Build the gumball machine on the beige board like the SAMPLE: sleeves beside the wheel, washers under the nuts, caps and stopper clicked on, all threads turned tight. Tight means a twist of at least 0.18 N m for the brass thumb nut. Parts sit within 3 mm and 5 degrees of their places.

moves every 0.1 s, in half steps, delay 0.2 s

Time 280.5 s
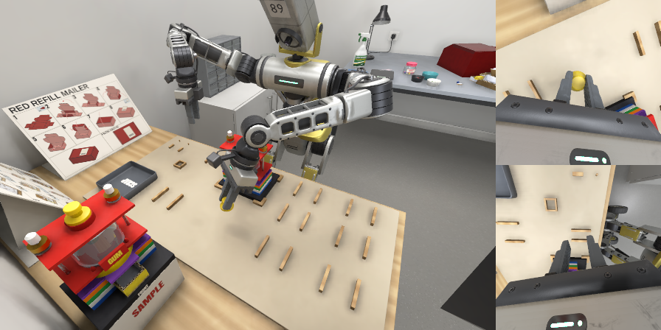C538 R444599443500600500528500596030e425542513 L478614357461591484464501593021e569555382

L526416593500526500500
L528424600500526500500e534454515
L529438606501526498500
L528470600501524498500
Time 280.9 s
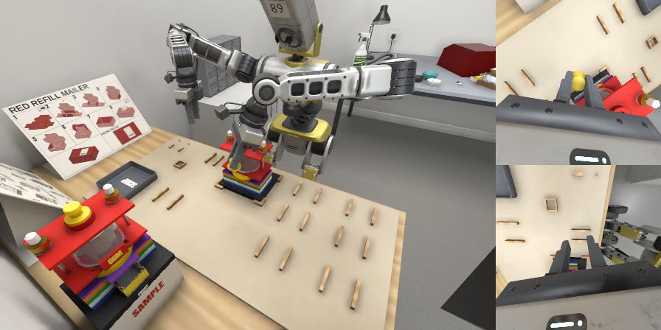C538 R444599443500600500528500596030e425542513 L483595377458591492482500598021e578545384

R500500500 L523500587501520498500
L516518559503512500500
L509524532502506501500
L503518512
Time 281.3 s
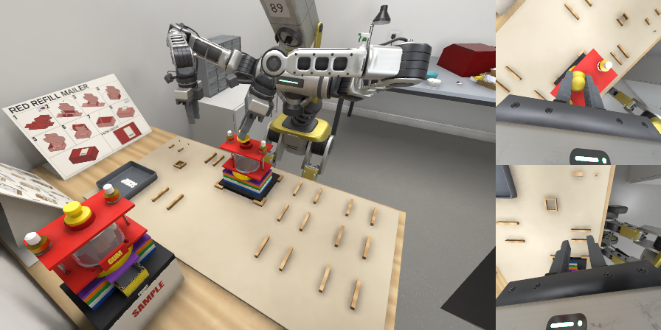C538 R444599443500600500528500596030e425542513 L489588397458591499498501600021e583539386

hold
hold
hold
L501504498
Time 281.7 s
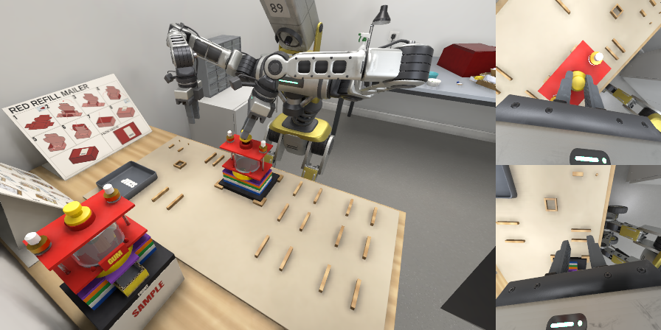C538 R444599443500600500528500596030e425542513 L490591401458591500501500600021e584540386

L501508498
L501516498
L500520500
L500514500
hold
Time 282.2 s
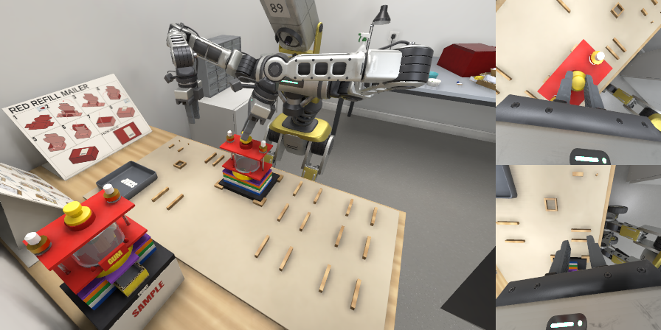C538 R444599443500600500528500596030e425542513 L490593401458591501501500600021e584541385

hold
L500500500500500500510
L500500500500500500507
hold
